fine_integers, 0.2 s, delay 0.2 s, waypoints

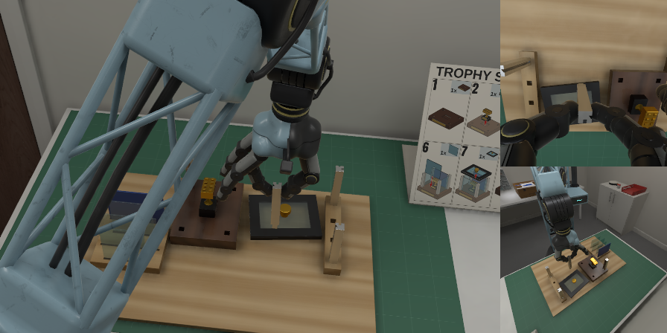R 670 -144 175, -1 4 -100, -16 99 5, 9, tips 0 -16 175, 30 96 175, 0 16 177, -30 98 175. Camera -83 -277 963, 70 17 -70, 27 -96 3
67043,-14396,17522,2544,-31195,-717,857,0,-1631,17495,3034,9648,17547,0,1555,17742,-3035,9837,17517

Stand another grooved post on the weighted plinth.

64973,-6256,16522,2617,-31240,-829,0,0,1084,16022,3034,9471,17607,0,-2656,15149,-3034,9891,17508
